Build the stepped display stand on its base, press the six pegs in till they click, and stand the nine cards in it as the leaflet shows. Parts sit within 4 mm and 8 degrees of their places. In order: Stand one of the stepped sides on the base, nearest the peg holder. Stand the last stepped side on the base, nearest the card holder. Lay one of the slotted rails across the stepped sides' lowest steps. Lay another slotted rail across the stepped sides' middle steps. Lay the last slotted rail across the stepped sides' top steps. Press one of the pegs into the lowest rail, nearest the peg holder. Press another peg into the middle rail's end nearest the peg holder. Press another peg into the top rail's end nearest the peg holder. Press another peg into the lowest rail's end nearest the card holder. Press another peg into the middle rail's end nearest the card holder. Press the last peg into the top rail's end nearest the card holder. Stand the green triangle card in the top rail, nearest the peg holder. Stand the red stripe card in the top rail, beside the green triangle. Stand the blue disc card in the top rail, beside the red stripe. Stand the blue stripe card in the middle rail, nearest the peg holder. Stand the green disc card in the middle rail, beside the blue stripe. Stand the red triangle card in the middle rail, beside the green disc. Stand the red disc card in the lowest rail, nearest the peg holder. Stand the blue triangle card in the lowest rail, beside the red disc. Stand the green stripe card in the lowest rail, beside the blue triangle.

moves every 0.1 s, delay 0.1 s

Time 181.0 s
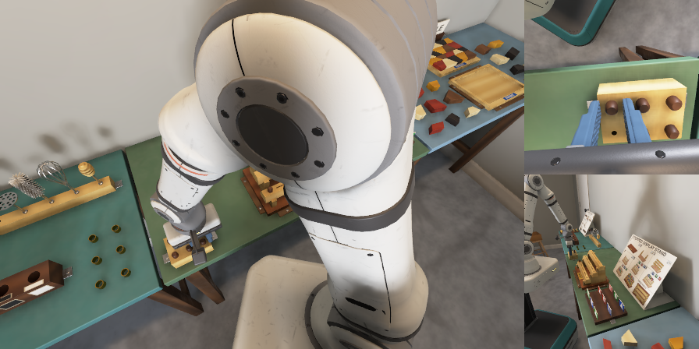C557 R465656300499600500412499453026e510520277

hold
R500500500500500500474
hold
hold
hold
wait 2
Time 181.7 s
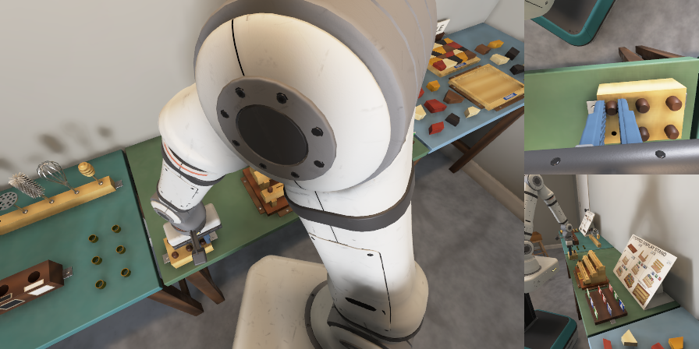C557 R465656300499600500412499453014e510520277

R500498500
R500490500
R500480500
R501467501
R503458504
R510455512
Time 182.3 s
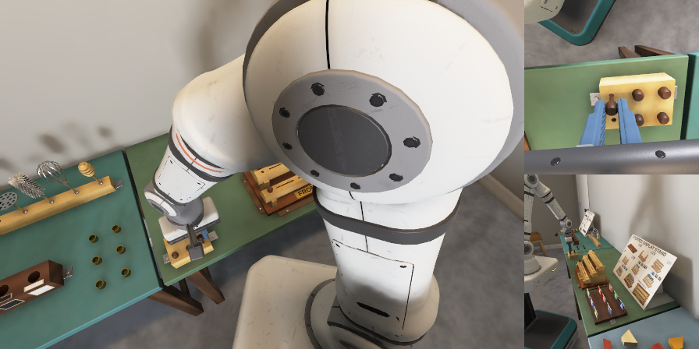C557 R465649300499600500412499453014e516517273

R518458520
R525467529
R530477535
R533486539
R534490541
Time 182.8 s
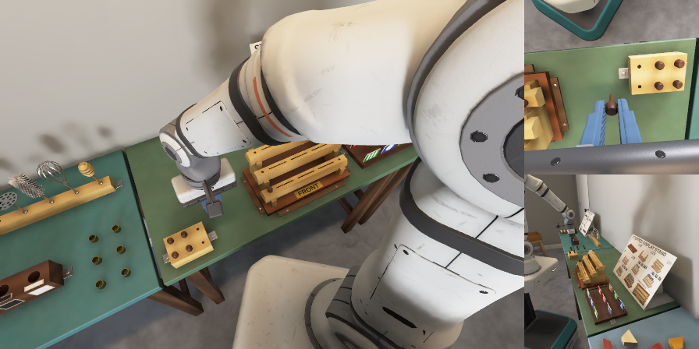C557 R475630312498600500412498453014e532512268

R535493541
R535494541
R535497541
R534499540
R531505536
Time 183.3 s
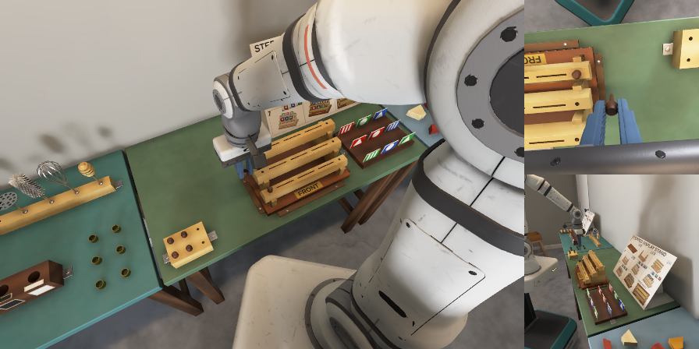C557 R492626333498600500412498453014e536512271

R525509529
R515514518
R506515508
R501510501
hold
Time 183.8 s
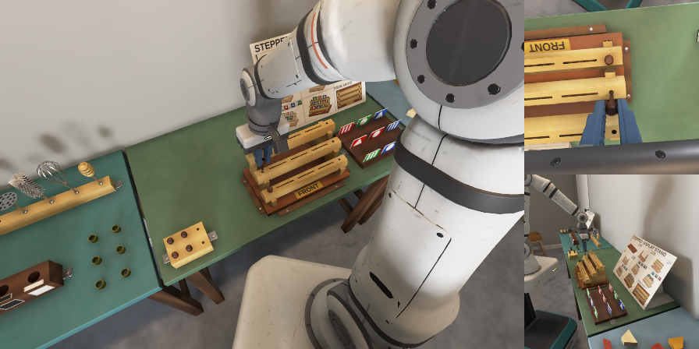C557 R503631345499600500412499453014e535514279

R500500500
hold
hold
R500502499
R500505499
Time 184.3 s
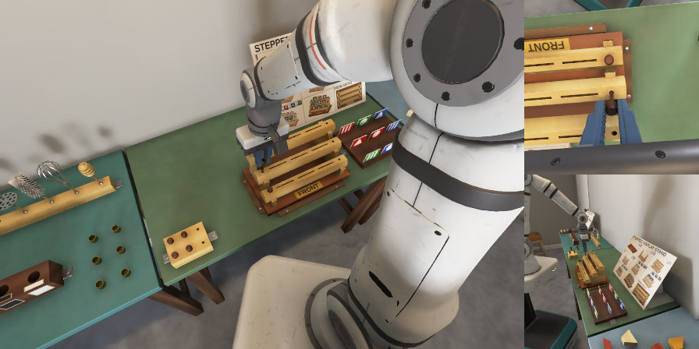C557 R503631345499600501412500453014e535514280

R500506500
R501506500
R501506500
R500506500
R500506500
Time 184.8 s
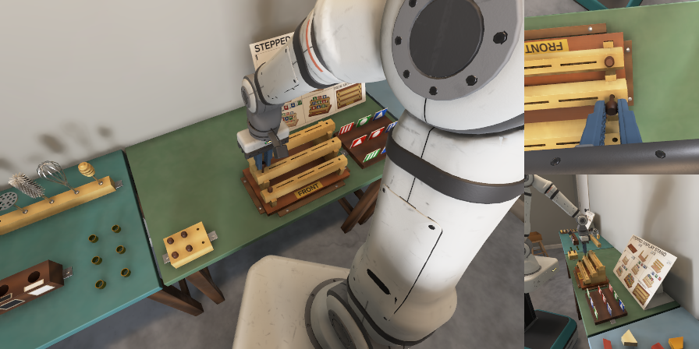C557 R503634345499600501412500453014e534515282

R500506500
R500506500
R500506500
R500507500
R500507500
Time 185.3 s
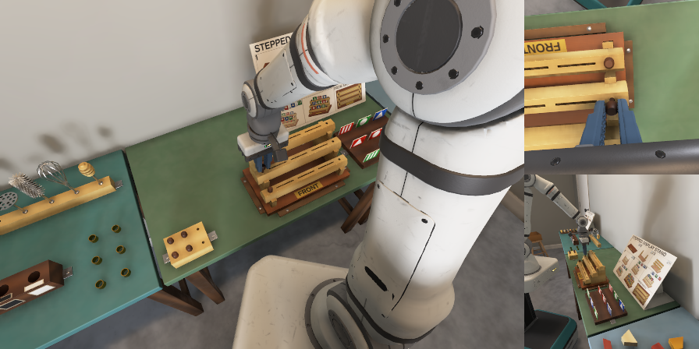C557 R503637345499600501412499453014e533515283

R500507500
R500508500
R500510500
R500511500
R500511500
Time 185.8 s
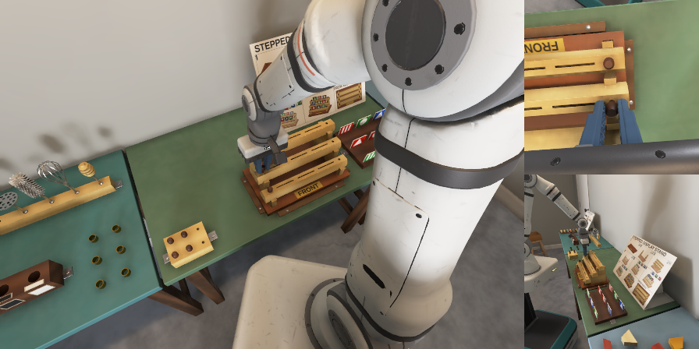C557 R503640345499600501412500453014e533516285

R500509500
R500507500
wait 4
R500504500
R500505500
R500505500
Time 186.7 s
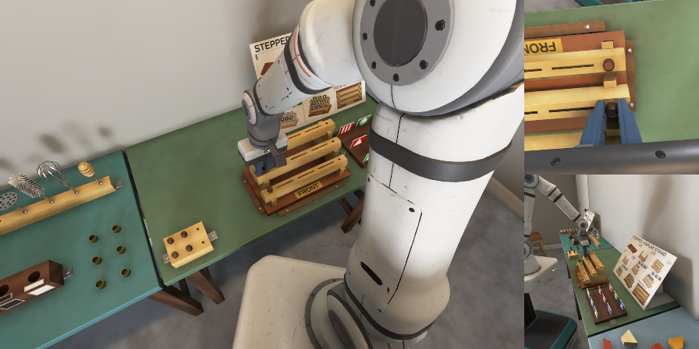C557 R503642345499600501412500453014e532517287

R500506500
hold
hold
R500502500500500500512
R500499500
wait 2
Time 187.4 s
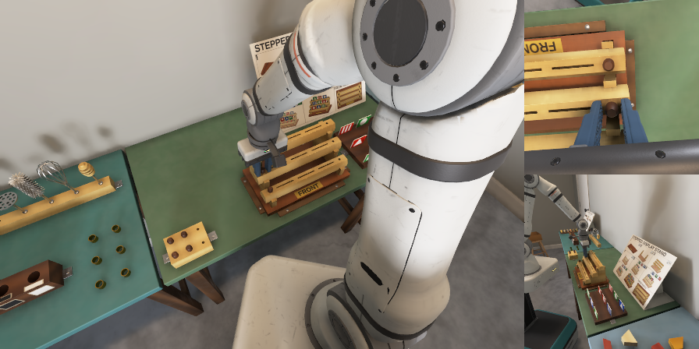C557 R503642345499600501412500453025e532516287

hold
R500490499
R497482497
R484480488
R471486478
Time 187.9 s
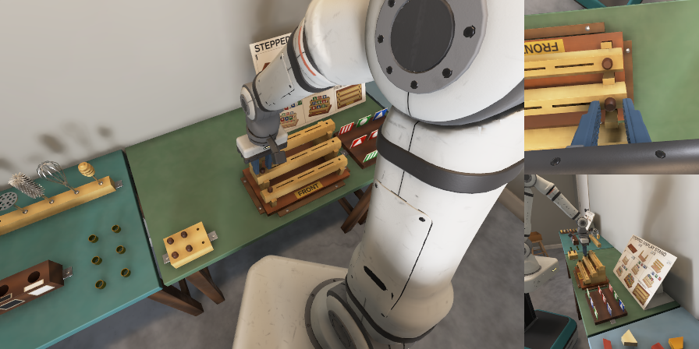C557 R502638344499600501412500453026e533515284

R462493471
R460498468
R458503467
R458505467
R458505467
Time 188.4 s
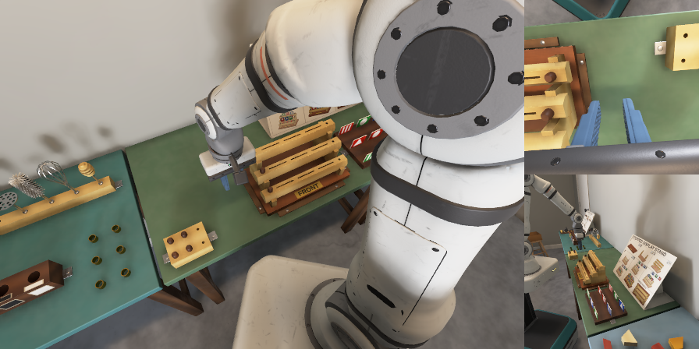C557 R484635330500600501412500453026e529514277

R458506467
R458509467
R459513468
R462520471
R466527474
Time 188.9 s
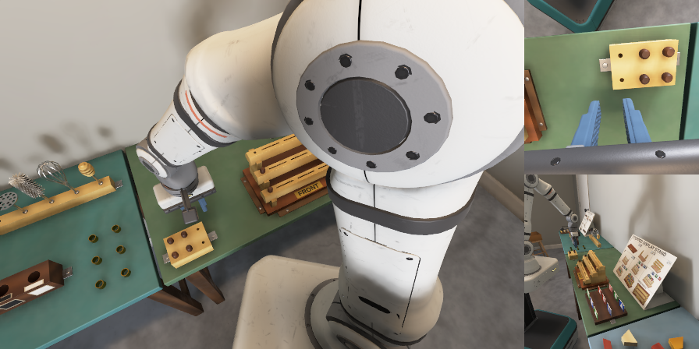C557 R461640312500600501412500453026e519516275

R476533482
R486534490
R494528496
R498520499
R500510500
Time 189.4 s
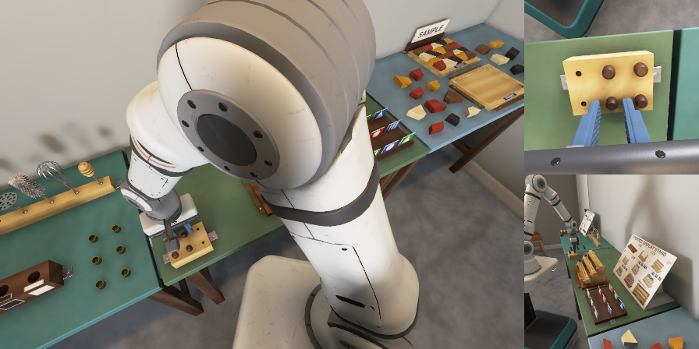C557 R452655305499600501412500453026e504523278

hold
R500500500
hold
R500500500499500500474
hold
R500500500500500500500
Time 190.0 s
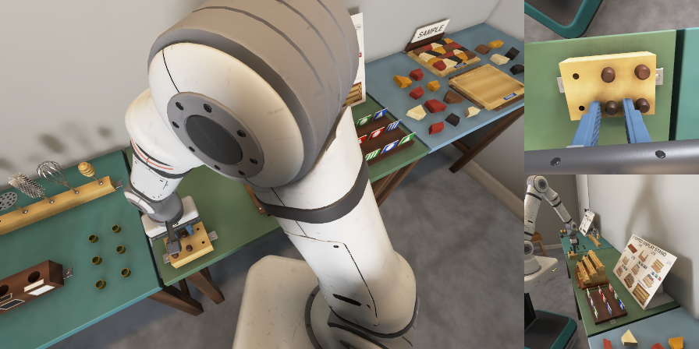C557 R452656305499600500412499453026e503524280

hold
R500498500
R500490500
R500479500
R501466501
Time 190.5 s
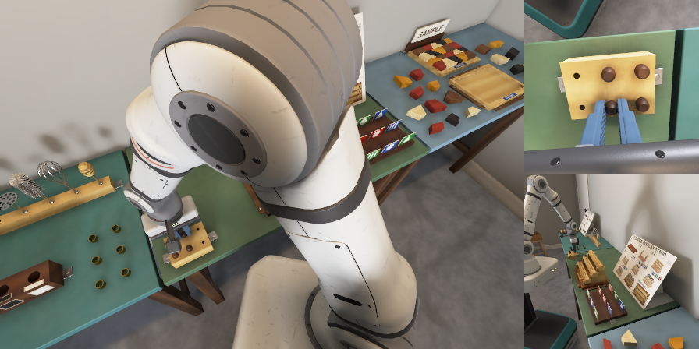C557 R452655305499600500412499453014e504523279

R503456503
R508451508
R514452515
R521459523
R527467530
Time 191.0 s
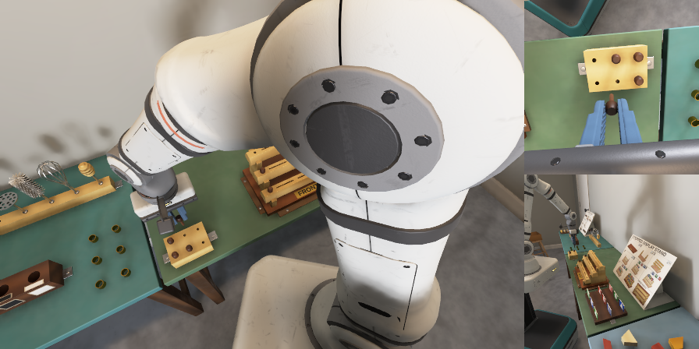C557 R454636307498600500412499453014e519516273

R532475535
R534482538
R536488539
R536491540
R537492540
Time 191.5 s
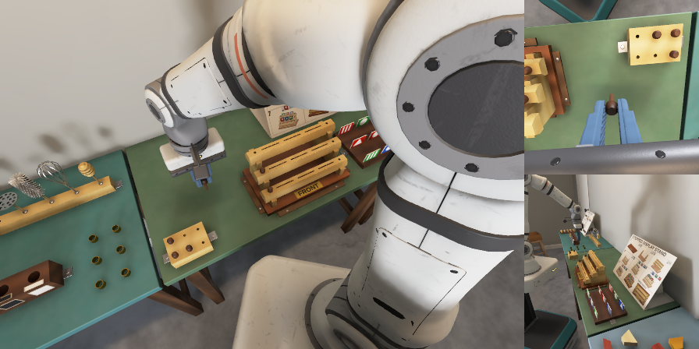C557 R471621326498600500412498453014e530513272

R537493540
R537494540
R536497540
R532502536
R527508530
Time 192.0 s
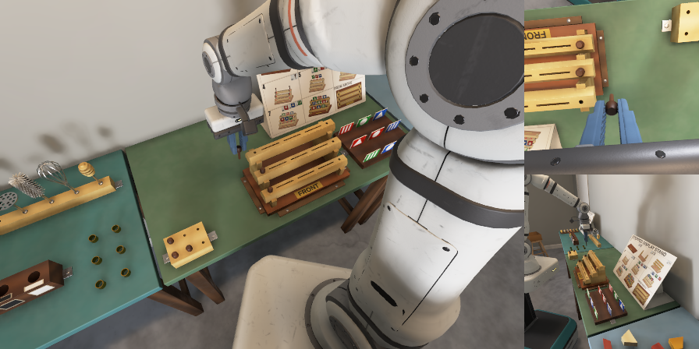C557 R490617346499600500412499453014e534514277

R516512518
R507514508
R501510501
R500504500
hold
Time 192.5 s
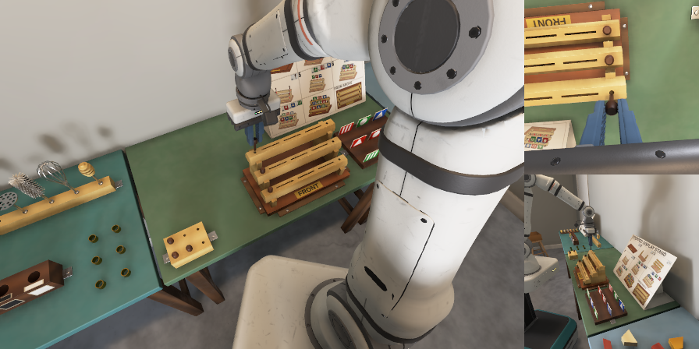C557 R498622355499600500412500453014e533515284

hold
R500501500
R500503500
R500505500
R500506500
R500506500
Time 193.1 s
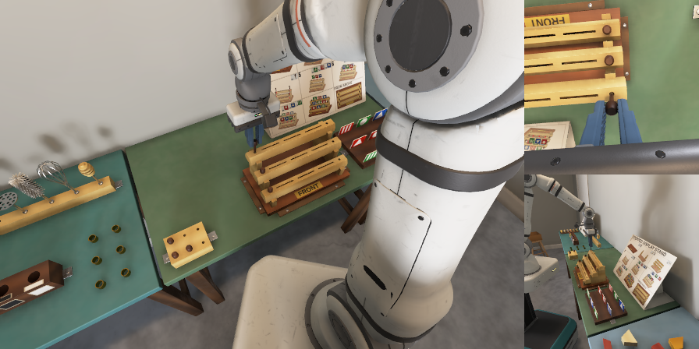C557 R498624355499600500412500453014e533516284

R500506500
R500506500
R500506499
R500506499
R500506500
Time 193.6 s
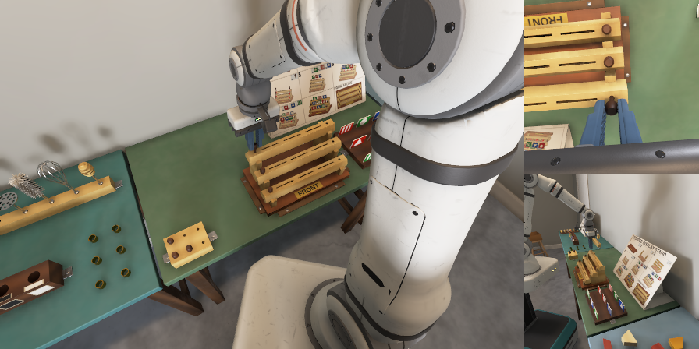C557 R498627355499600501412500453014e532516286

R500507500
R500508500500500500500
R500507500
R500507500
R500509500
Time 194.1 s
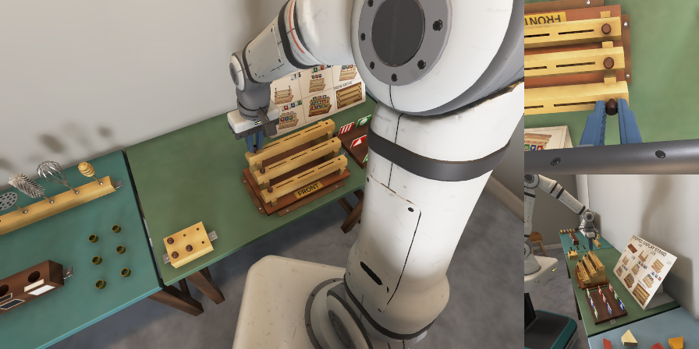C557 R497629355499600501412500453014e531517287

R500510500
R500511500
R500511500
R500509500
hold
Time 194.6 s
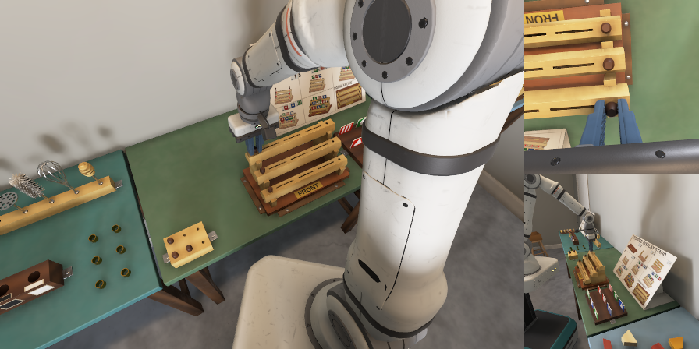C557 R497632355499600501412500453014e531517289

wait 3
R500504500
R500505500
hold
R500505500
hold
hold
R500503500500500500512
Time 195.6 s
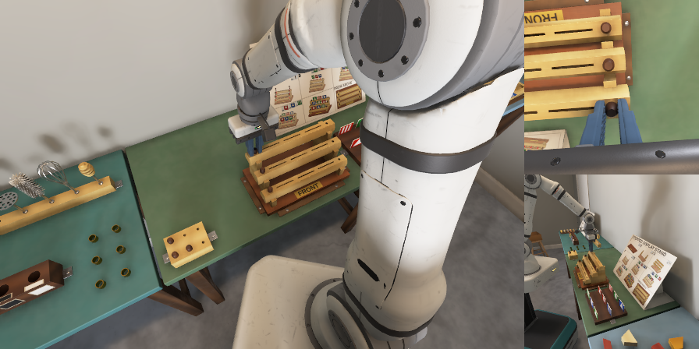C557 R497633355499600501412500453014e530517289

R500501500
R500500500
hold
hold
R499490498
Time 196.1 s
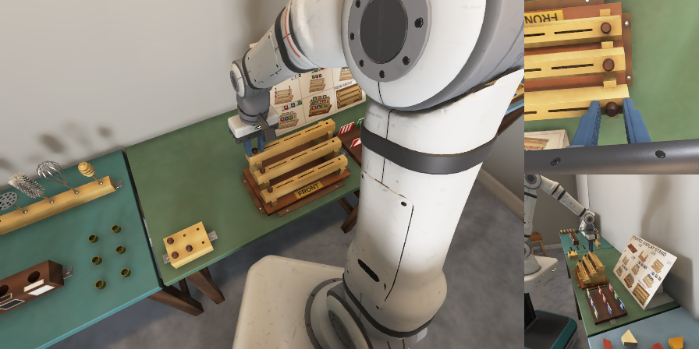C557 R497633355499600501412500453026e530517289

R496480494
R486480479
R475488464
R468497454
R466502452
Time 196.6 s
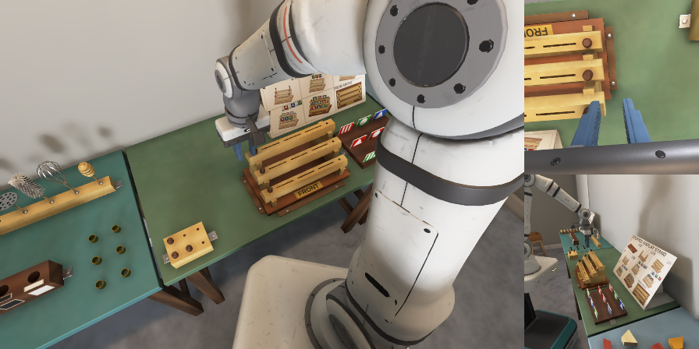C557 R492627347499600501412500453026e532515281

R466506451499500500500
R466508451
R466509451
R466509452
R467513453
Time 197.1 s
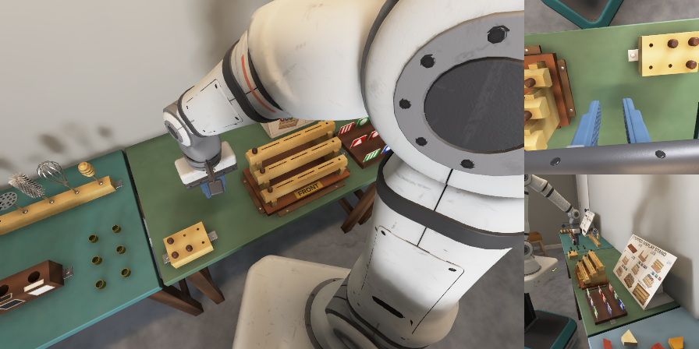C557 R475629322500600501412500453026e529514273

R468519454
R471529458
R475537464
R483543476
R490543486
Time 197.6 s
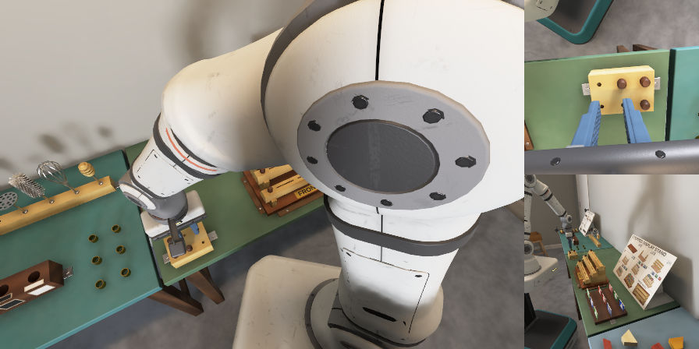C557 R459643298500600501412500453026e518516271

R496535494
R499524498
R500512500
hold
hold
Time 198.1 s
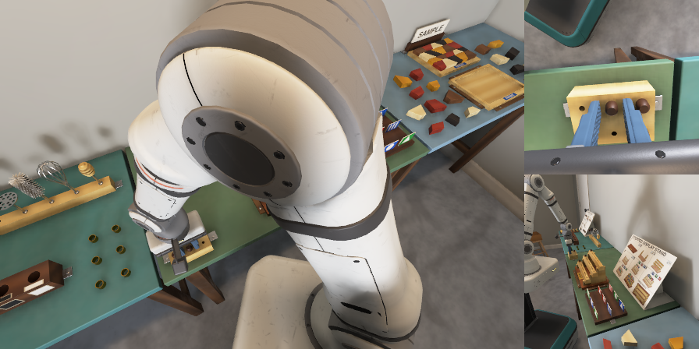C557 R457657296499600500412499453026e506521275

hold
R500500500500500500474
hold
hold
hold
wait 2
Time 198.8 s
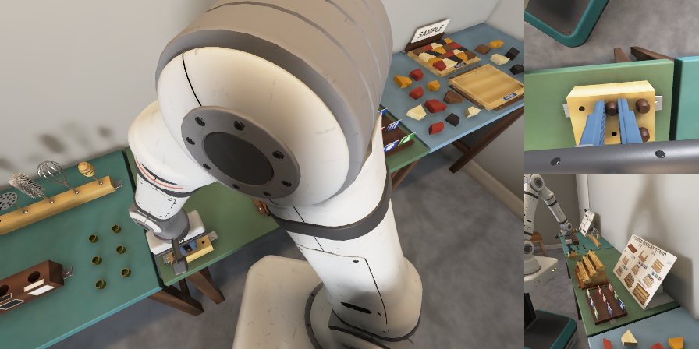C557 R457657296499600500412499453014e505521275

R500494500
R500485500
R501471500
R501458501
R506451504
R514450509
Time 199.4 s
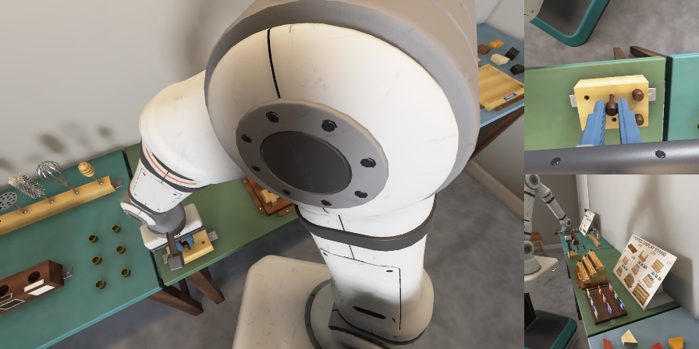C557 R457648296499600500412499453014e514517271

R523455515
R533463521
R540475526
R545485529
R547493530
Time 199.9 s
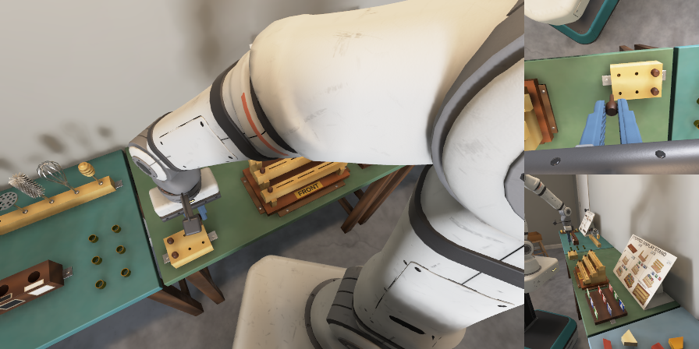C557 R470625305498600500412499453014e535512265

R548498530
R548500530
R548501531
R548501531
R548501531
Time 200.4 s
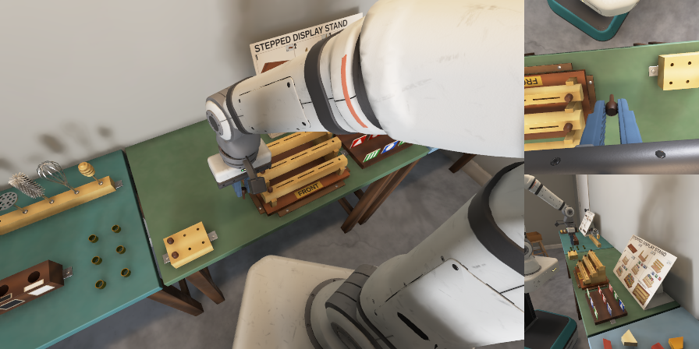C557 R494623320498600500412499453014e543511261

R548501531
R549501531
R549501531
R548501531
R548501531
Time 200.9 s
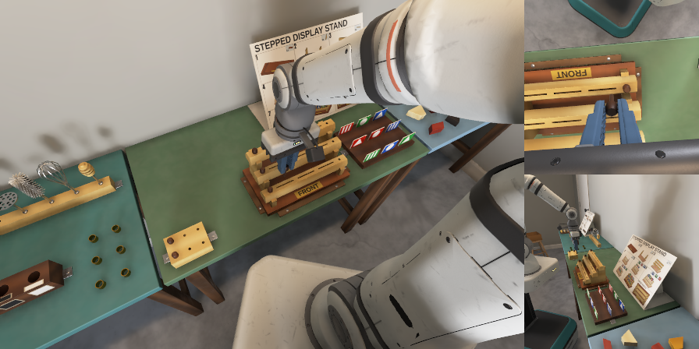C557 R517623334499600500412499453014e544511264

R548502531
R549502531
R548504531
R547510530
R545517529
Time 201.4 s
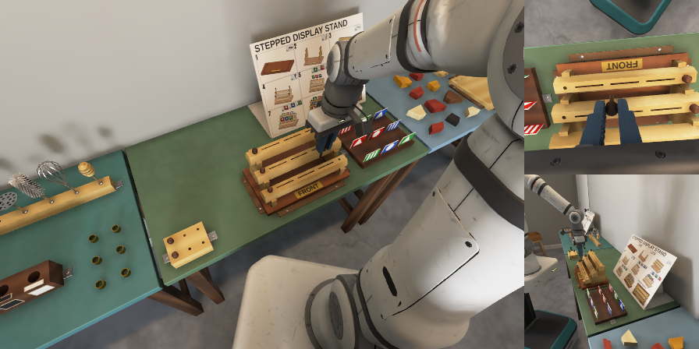C557 R541623350499600500412499453014e546512275

R538526525
R528532518
R516532510
R506526504
R501517501
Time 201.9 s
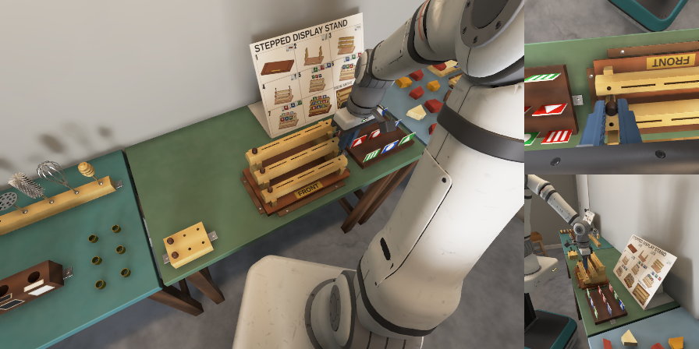C557 R560636362500600500412500453014e551517292

R500508500
hold
R500500500
hold
R500501500
R500503499
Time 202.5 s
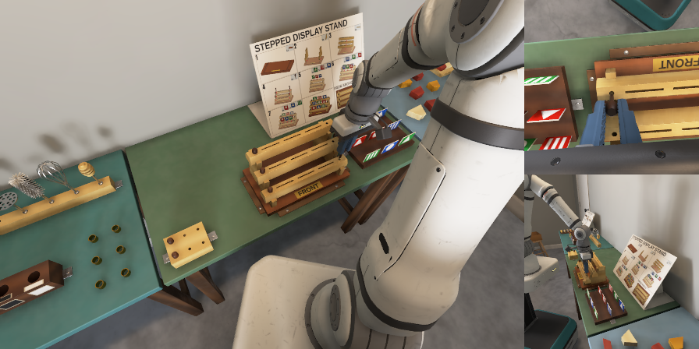C557 R560640363500600501412500453014e551518295

R500505499
R500506500
R500506500
R500506500
R500506500
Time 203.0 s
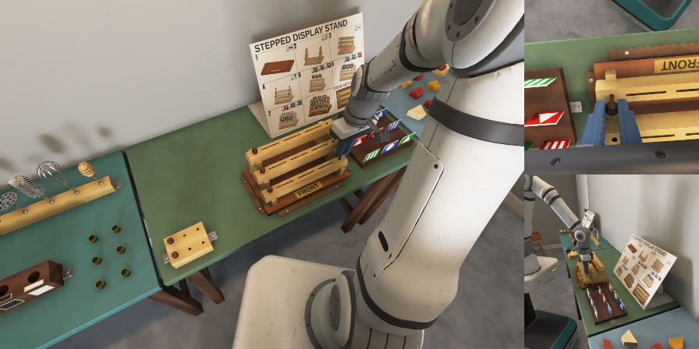C557 R560643363500600501412500453014e552519296

R500506500
R500506500
R500506500
R500507500
R500508500
